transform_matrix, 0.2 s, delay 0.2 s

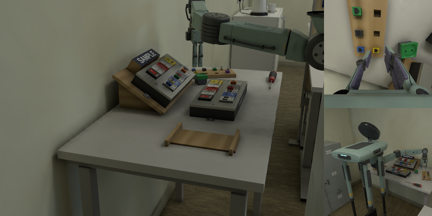R 662 -463 76, -1 1 -100, -31 95 1, 36. Base. Camera 495 1167 464, 18 -92 -35, -98 -19 -1
matrix: -0.951 -0.308 -0.013 0.662 -0.308 0.951 0.006 -0.463 0.011 0.010 -1.000 0.076; gripper: 0.036
base: 0.000 0.000 0.000

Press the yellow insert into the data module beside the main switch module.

matrix: -0.960 -0.279 0.004 0.667 -0.279 0.960 -0.003 -0.469 -0.003 -0.004 -1.000 0.067
